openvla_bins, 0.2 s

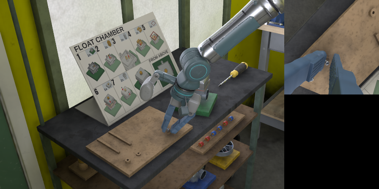R 80 106 1168, -28 77 57, -93 -36 4, 12. Base. Camera 745, -7 -85 -52

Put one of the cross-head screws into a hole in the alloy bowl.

128 131 130 128 128 128 34 128 128 128
